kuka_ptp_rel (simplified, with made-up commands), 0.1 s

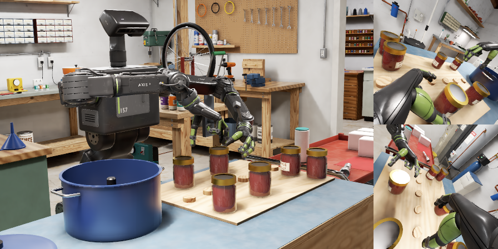R joints 100 34 -95 97 95 -53 3, 503 -29 1056, 1 -1 -100, 49 87 -1, 85, tips 15 -4 125, 24 96 126, 6 97 125, -10 41 66, -21 39 60. L joints 49 80 -77 112 165 -21 -26, 417 202 972, -10 -90 -43, -99 11 0, 96, tips 15 11 123, 24 -104 125, 7 -105 125, -10 -40 66, -21 -39 59. Torso joints 448. Base. Camera 1516 -1179 1383, -68 71 -17, 72 69 -3

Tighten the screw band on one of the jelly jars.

R: PTP_REL {A1 -2.28, A2 -3.41, A3 2.94, A4 -3.68, A5 5.21, A6 -4.43, A7 -12.83}
R: GRIP(85.0)
L: PTP_REL {A1 -0.01, A2 0.03, A3 0.00, A4 0.03, A5 0.04, A6 0.01, A7 -0.05}
